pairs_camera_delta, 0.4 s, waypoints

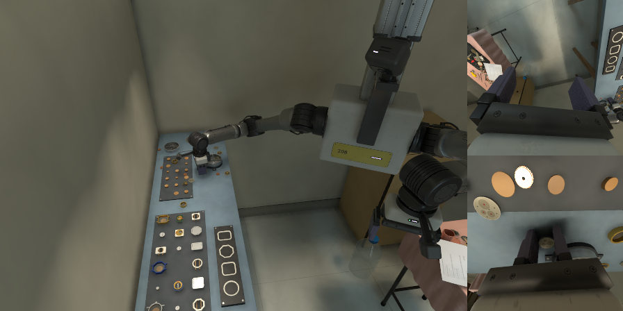R -160 71 1411, 2 80 60, -30 -57 76, 28. L 366 183 629, 1 80 60, -93 -21 30, 94. Camera 914, -1 -80 -60

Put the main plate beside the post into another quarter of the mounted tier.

R: position x=+0 y=-15 z=-11 rotation rx=+0.0 ry=+0.0 rz=+0.1 grip=-3 | L: position x=+0 y=+0 z=+0 rotation rx=+0.0 ry=-0.1 rz=-0.1
